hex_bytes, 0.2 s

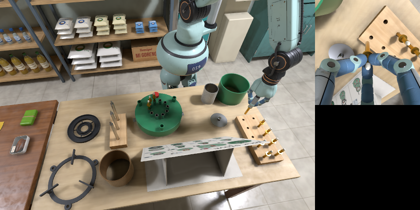R 435 609 466, 0 100 0, 33 0 -95, 4, tips 0 -10 146, 9 5 146, -9 5 146. Base. Camera 766, -1 80 61, 100 1 0

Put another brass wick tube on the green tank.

5D074D7CD7FC8008E3FD9800800800800800800800800800800800800
